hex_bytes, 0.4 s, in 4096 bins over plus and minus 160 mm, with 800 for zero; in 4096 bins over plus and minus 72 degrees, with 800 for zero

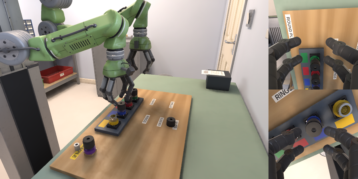R -66 281 560, 0 100 0, -75 0 -66, 37, tips 18 -27 147, 18 26 147, -18 26 146, -18 -26 146. L 23 232 757, 0 100 0, 91 0 -42, 41, tips 19 28 146, 18 -29 147, -18 -28 147, -18 28 147. Base. Camera 374, -1 40 91, 100 2 0

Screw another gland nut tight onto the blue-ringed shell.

84A8AF8AB7FE8022E5B49800800800800800800800800800800800800800800800800800800AC9800800800800800800800800800800800800800800800
